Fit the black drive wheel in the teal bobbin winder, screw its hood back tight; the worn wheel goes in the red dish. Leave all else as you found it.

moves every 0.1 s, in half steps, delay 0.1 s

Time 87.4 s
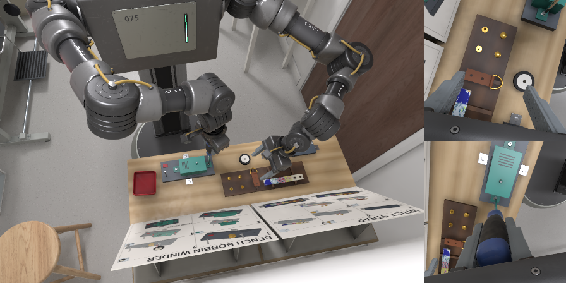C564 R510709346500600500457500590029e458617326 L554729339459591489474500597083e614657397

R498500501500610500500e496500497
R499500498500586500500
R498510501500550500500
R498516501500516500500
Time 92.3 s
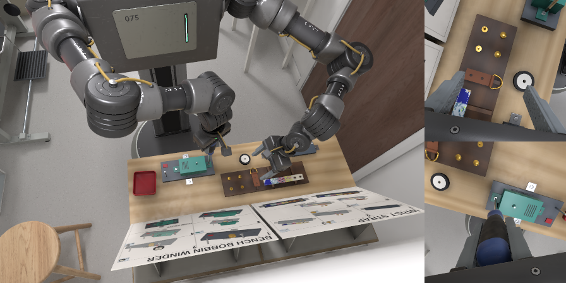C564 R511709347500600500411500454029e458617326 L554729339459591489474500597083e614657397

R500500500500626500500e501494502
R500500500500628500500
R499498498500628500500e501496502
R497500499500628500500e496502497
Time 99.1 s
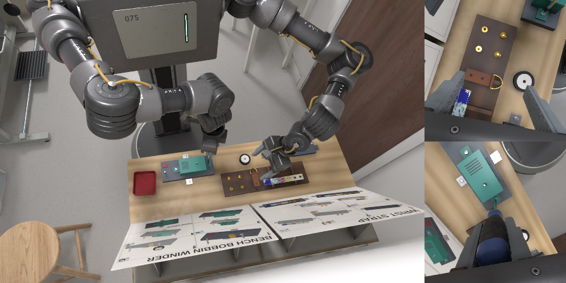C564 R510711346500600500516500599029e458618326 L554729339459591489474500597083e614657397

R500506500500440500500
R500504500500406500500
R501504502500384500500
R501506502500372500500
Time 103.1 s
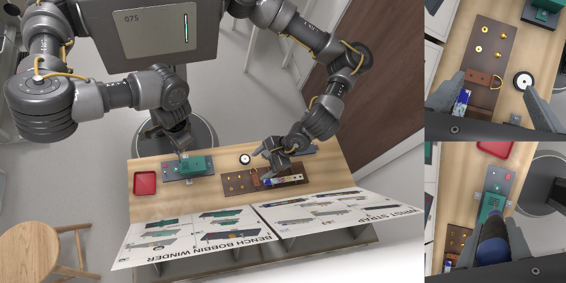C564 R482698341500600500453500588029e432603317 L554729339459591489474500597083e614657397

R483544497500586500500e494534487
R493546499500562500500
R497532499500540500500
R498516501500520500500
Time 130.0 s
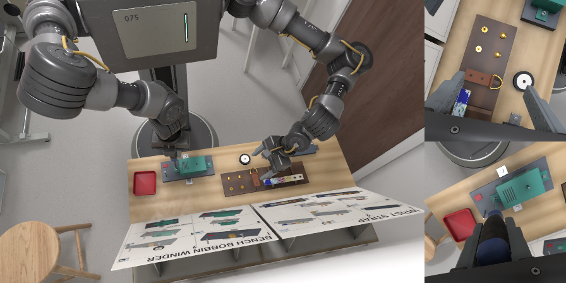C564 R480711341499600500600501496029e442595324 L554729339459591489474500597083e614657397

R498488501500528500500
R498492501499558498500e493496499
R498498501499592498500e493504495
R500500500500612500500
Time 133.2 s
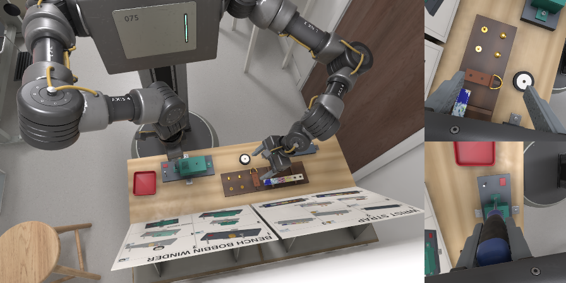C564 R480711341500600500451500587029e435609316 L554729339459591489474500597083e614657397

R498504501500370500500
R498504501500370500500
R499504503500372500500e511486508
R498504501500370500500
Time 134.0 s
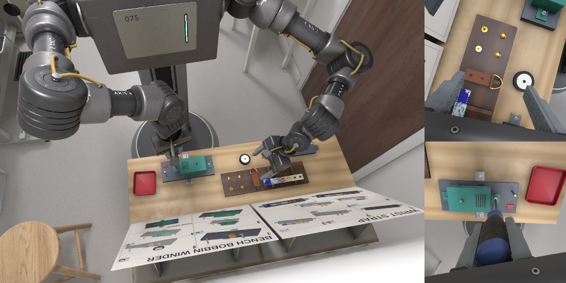C564 R480711341500600500421500439029e438602319 L554729339459591489474500597083e614657397

R496504500500370500500e509486509
R497504499500372500500
R497504499500390500500
R497504499500414500500
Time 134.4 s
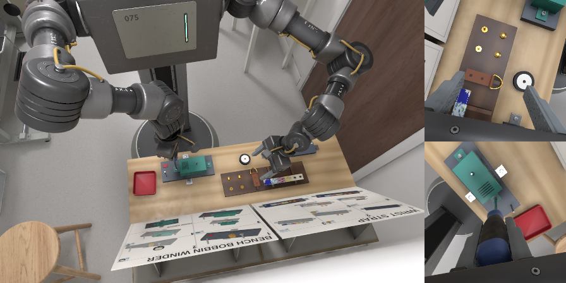C564 R480711341500600500493500400029e439600321 L554729339459591489474500597083e614657397

R497504499500448500500
hold
hold
hold
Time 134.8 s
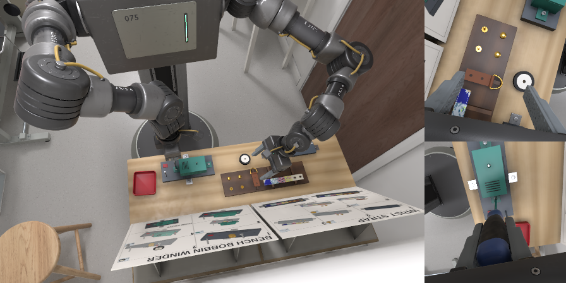C564 R480711341500600500523500403029e439599321 L554729339459591489474500597083e614657397

R500478500
R500448500e491450518
R497412499498498501500
R490396498
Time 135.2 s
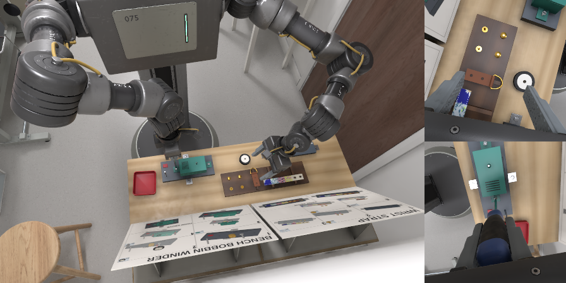C564 R480705341500600500523500403029e437591323 L554729339459591489474500597083e614657397

R464408489496498500500
R434436474491500500500 L494500501
R409470462489500501500 L474502501
R400492457487500500500e418480495 L448502503500502500500
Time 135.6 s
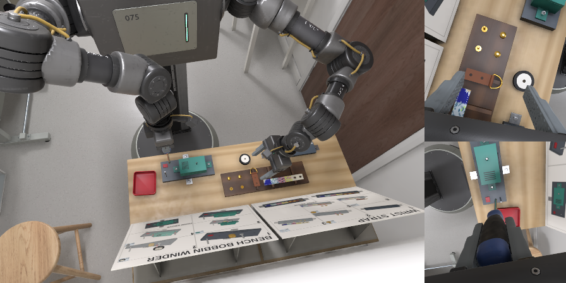C564 R471689338500600495524495403029e423579326 L554729339459591489474500597083e614657397

R395504457487500500500e417490493 L419504507500504500500
R396504459487500500500e415494494 L401504512500506500500
R394504460487500500500e409500495 L387504514
R396506459485500501500 L384502513500504500500
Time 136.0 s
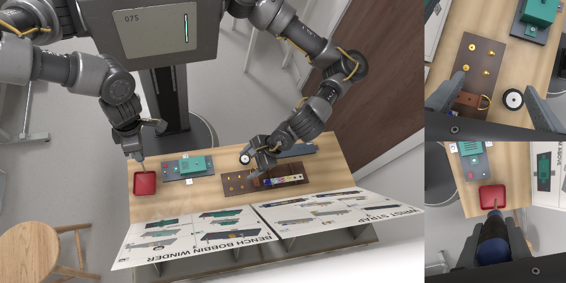C564 R451689330501599487524487404029e406578324 L538730341459591490477500597083e608662388

R395506457485500501500e394524491 L382502512500506500500
R395506457485500501500e383540492 L385502510500506500500
R395508457487500500500e368554497 L390504510500506500500
R395508457487500500500e375544513 L397504512500504500500
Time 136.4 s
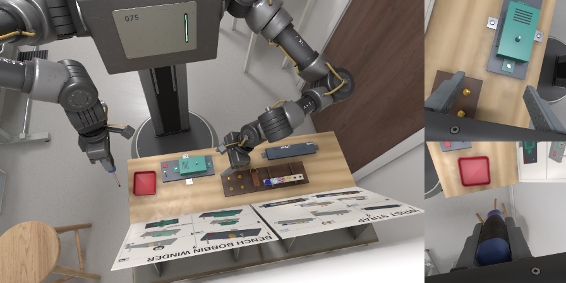C564 R431690322501597477524477406029e382585323 L515731343458591492480500598083e595668375

R396508459487500500500e384528526 L420502509500504500500e447502445
R404506462485500501500e383536534 L446500508e465486459
R424504470487500502500e396552528 L475500503e484484476
R445504478492502502500e416558520
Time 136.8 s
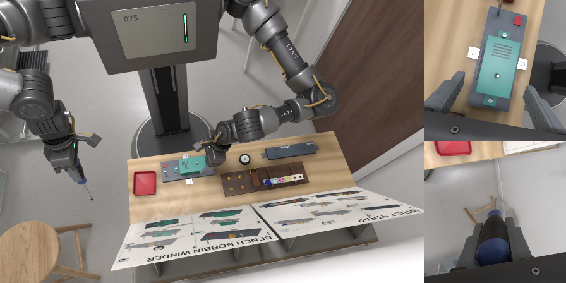C564 R411692314501595468524469408029e359593329 L501731345458591493482500598083e587667367

R472502487
hold
L501500502
R503498501
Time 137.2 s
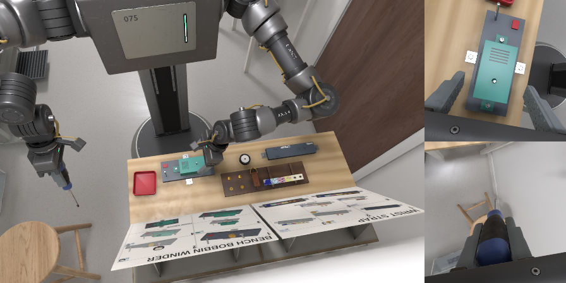C564 R406693312500594466523467409029e354597330 L500731345458591493482500598083e587667367

hold
hold
R498500501
hold
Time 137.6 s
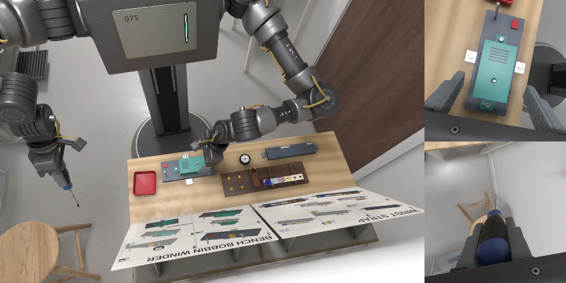C564 R406693312500594466524467409029e354597330 L500731345458591493482500598083e587667367

hold
R500498500
hold
hold
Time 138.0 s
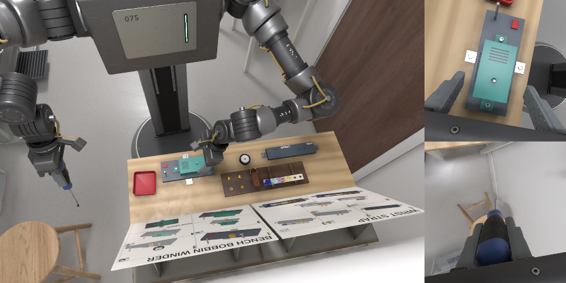C564 R406692312500594466524467409029e353597331 L500731345458591493482500598083e587667367

hold
L493520499
L488538497
L484546499
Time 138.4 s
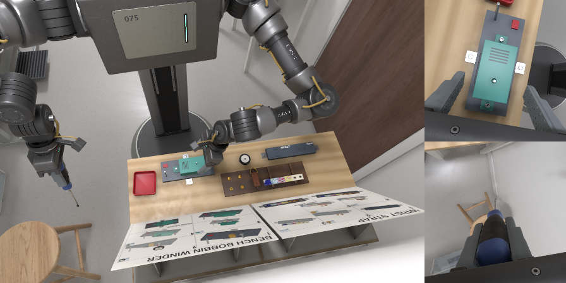C564 R406692312500594466523467409029e353597331 L499733345458591493482500598083e586669367

L486540498
L486534498
L486530498
L488526497
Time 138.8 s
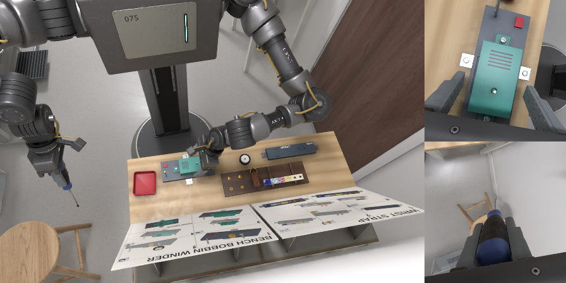C564 R406692312500594466523467409029e353597331 L496741344458591493482500598083e583674368

L490524498
L493516499
hold
L500500500
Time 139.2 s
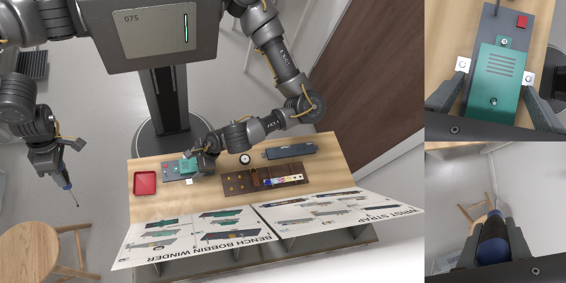C564 R406692312500594466524467409029e353597331 L495745344458591493482500598083e581677368

L501500502500500500460
L500500500500500500460
L500500500500500500460
hold
L500498500500500500460
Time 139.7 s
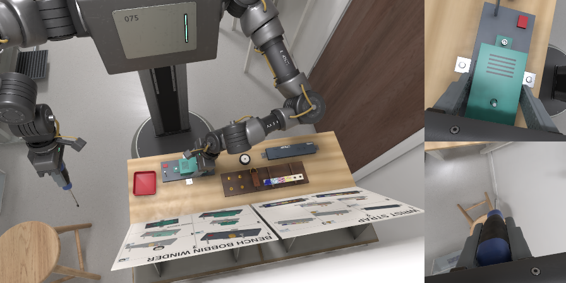C564 R406692312500594466523467409029e353597331 L495745344458591493482500598058e581677368

L500500500500500500490
L500500500500500500490
L500500500500500500490
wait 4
L501492502
L500486500
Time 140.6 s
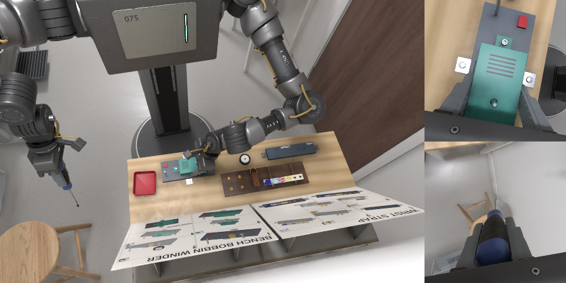C564 R406692312500594466523467409029e353597331 L495745344458591493482500598058e581677368

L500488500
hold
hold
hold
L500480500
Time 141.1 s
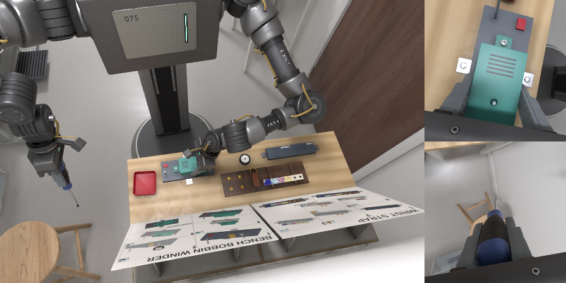C564 R406692312500594466523467409029e353597331 L495743344458591493482500598058e581676367

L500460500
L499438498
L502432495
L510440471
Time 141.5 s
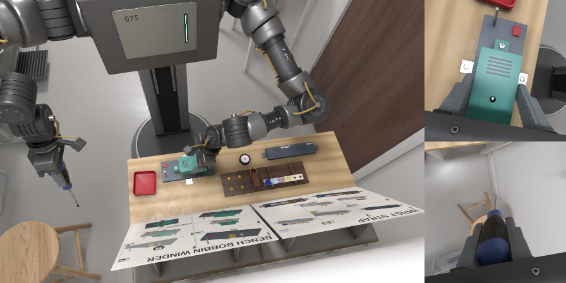C564 R406692312500594466523467409029e353597331 L495733343458591492482500598059e582669364

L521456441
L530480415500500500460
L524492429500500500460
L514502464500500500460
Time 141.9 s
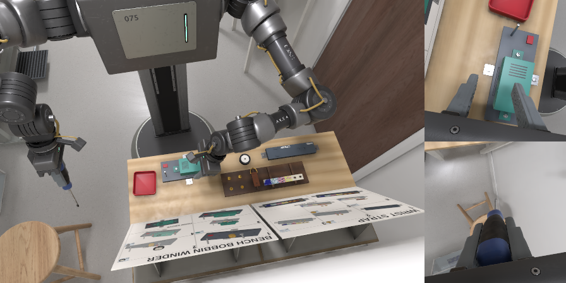C564 R406692312500594466523467409029e353597331 L499728330458591493482500598042e582663361

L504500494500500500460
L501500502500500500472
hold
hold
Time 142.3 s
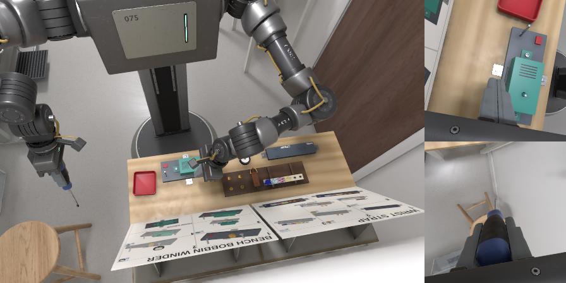C564 R406692312500594466524467409029e353597331 L499728330458591493482499598000e582663361

L524502504500498500540
L551502509500498500540
L586502517500496500540
R506498504500502500500 L605502521500496500540
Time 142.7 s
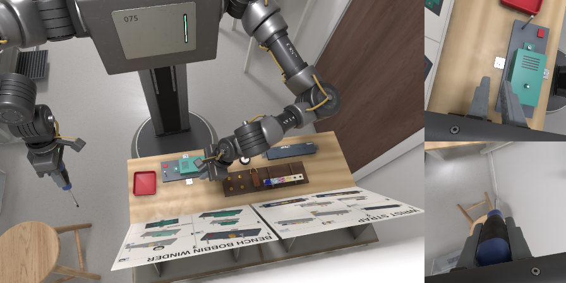C564 R405693312500594466523467409029e353597331 L508728331458591492481500598031e589662366

R521498508502508499500 L615504523500494500540
R543498515503516496500e572466474 L617504522500494500537
R571496524505528496500e625436465 L617504522500494500500
R592494531506538495500e654442460 L619504521
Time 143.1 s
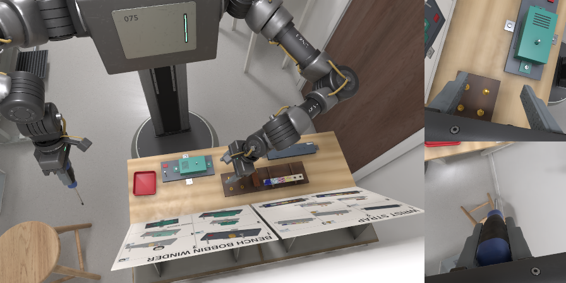C564 R413692314499595468513468406029e366591326 L530729335459591491477500597082e604660381

R608494537507546492500e660468464 L616504520500496500500
R616496540507548492500 L607504520500496500500
R616496538508550489500 L580502515500496500500
R613496537508550489500 L553500510500496500500
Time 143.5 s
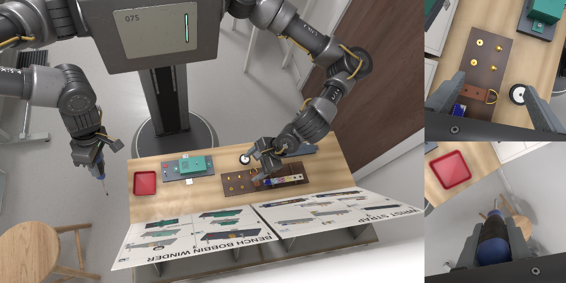C564 R435691321494596474482473405029e397585320 L551730338459591489475500597082e613656395

R613496537508550489500e622486509 L528500507
R611496538507550492500e615490514
R613494537507550492500e603496517
R611496538509550491500e592506516
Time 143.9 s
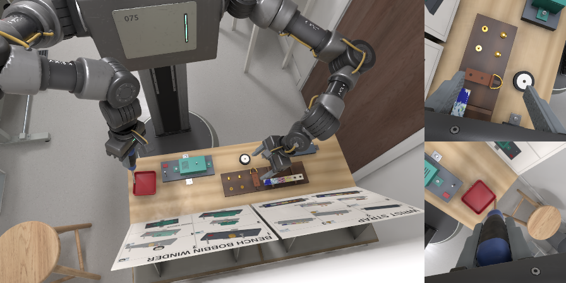C564 R456691328492598481450480416029e419584322 L554730339459591489474500596082e615655397

R610496536508550489500e584508518
R606498536506550490500
R606498536506550490500
R606496536506550490500
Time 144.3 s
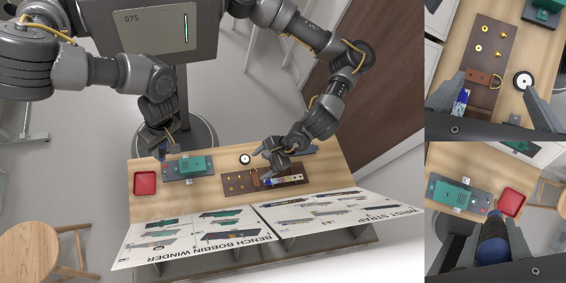C564 R478690335493599489423487437029e435586326 L554730339459591489474500596082e615655397

R604496537508548489500
R601498536508548489500
R600498537509548491500e564524523
R594502535507548492500e563524525
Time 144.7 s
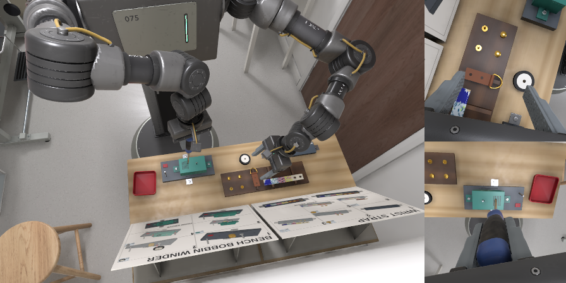C564 R498690342496600497406495465029e448591329 L554730339459591489474500596082e615655397

R581516530505540493500 L500500500
R558536523504530494500
R530556512503516496500
R512566506
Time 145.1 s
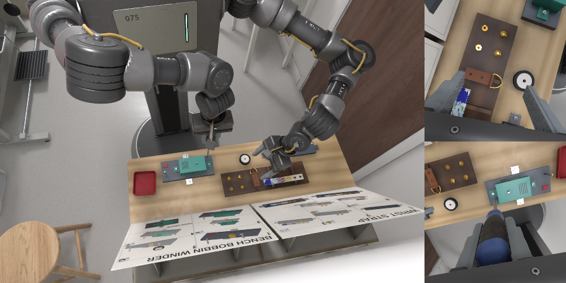C564 R511696347499600500401499486029e457599332 L554730339459591489473500596082e615655397

R503562501
R500550500499500498500
R500528500
hold
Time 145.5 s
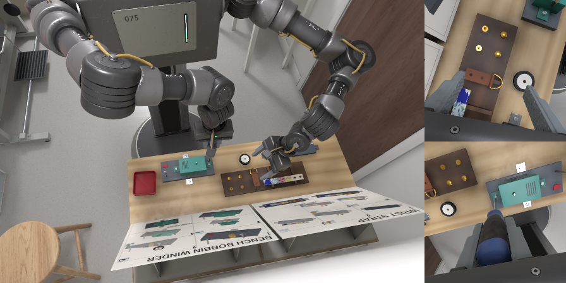C564 R511706347500600500401500487029e460606330 L554730339459591489474500596082e615655397

R498500501
hold
hold
R498512501
R496524500
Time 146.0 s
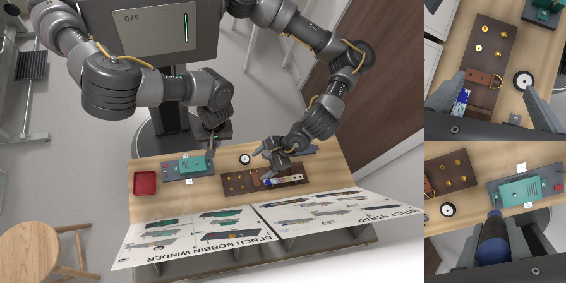C564 R511707347500600500401500487029e460607330 L554730339459591489474500596082e615655397

R496528500
R499522498500504500500
R500512500500522500500
R500506500500544500500
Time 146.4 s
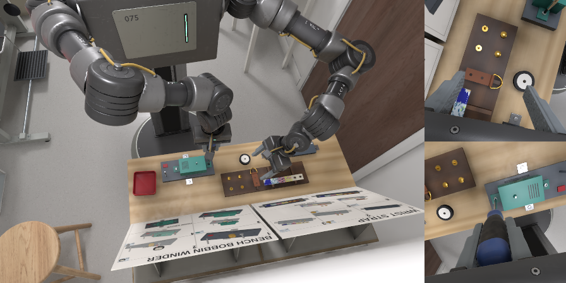C564 R511711347500600500400500491029e460610329 L554730339459591489474500596082e615655397

R500506500500570500500e497514495
R500506500500586500500
R500506500500596500500
R499506498500596500500
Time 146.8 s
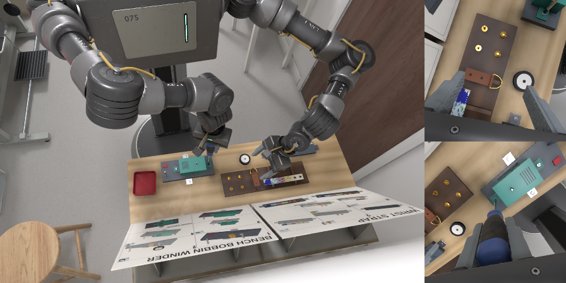C564 R511711347500600499410500543029e460613328 L554730339459591489474500596082e615655397

R499506498500584500500
R499506498500568500500
R499506498500540500500
hold
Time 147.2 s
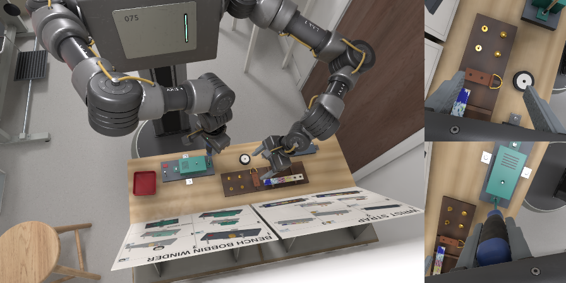C564 R511711347500600500438500578029e459617327 L554730339459591489474500596082e615655397

hold
hold
R498506501500472500500
R498506501500440500500
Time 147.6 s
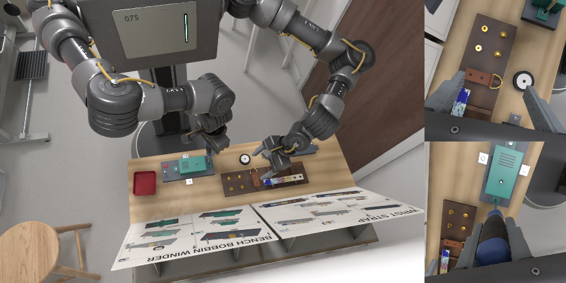C564 R511711347500600500435500576029e459617327 L554730339459591489474500596082e615655397

R498506501500404500500e507476510
R498506501501384502500
R498506501501372502500
R498506501500368500500
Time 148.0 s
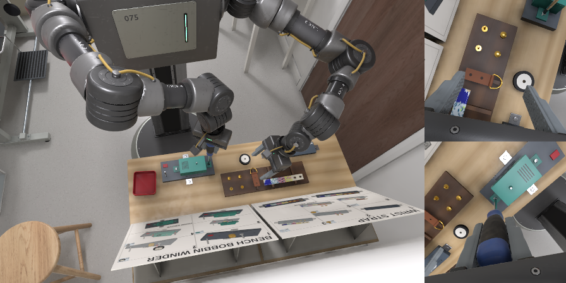C564 R511711347500600500401500515029e460612329 L554730339459591489474500596082e615655397

R496506502500368500500
R496506502500368500500e507486510
R498506501500370500500e504496505
R497506499501372502500e499504498
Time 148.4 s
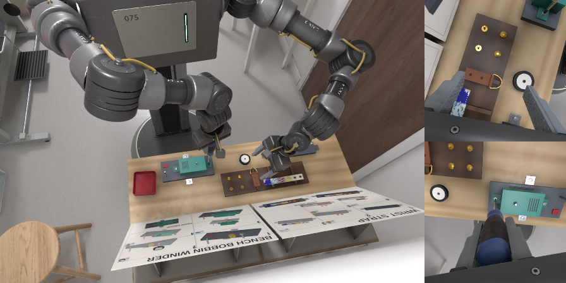C564 R510711347500600500425500433029e461608331 L554730339459591489474500596082e615655397

R497506499501388502500
R497506499500410500500e497512495
R497506499500446500500
hold
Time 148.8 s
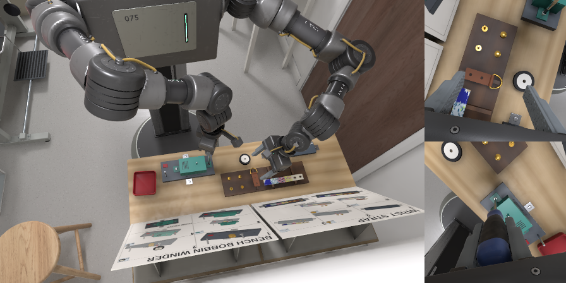C564 R510711347500600500477500403029e460609330 L554730339459591489474500596082e615655397

hold
hold
R498486501
R498466501501504502500
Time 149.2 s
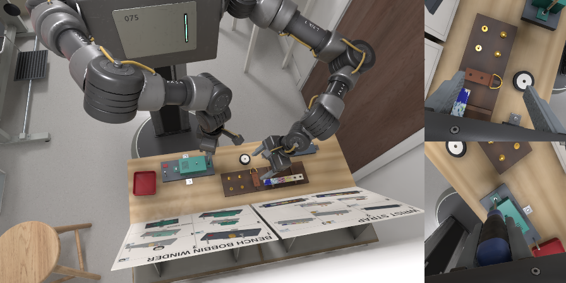C564 R510710347500600500478500402029e460608330 L554730339459591489474500596082e615655397

R500446500500518500500
R495442498500534500500
R476448496500554500500
R454460491500566500500
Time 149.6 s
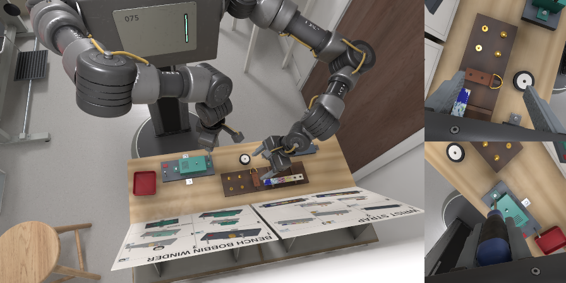C564 R509700347500600500459500409029e456602329 L554730339459591489474500596082e615655397

R431478486500572500500
R419492483500572500500
R413500484501572502500
R413500484501572502500
